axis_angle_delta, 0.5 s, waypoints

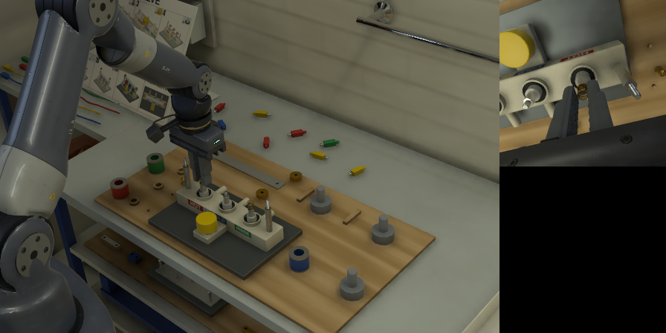R 507 161 864, 1 0 -100, -15 99 0, 13. Base. Camera -160 -925 1768, 48 66 -57, 78 -62 -7

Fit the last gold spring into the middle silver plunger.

position: 0.1 0.1 1.1; gripper: 2.0
base: 0.0 0.0 0.0
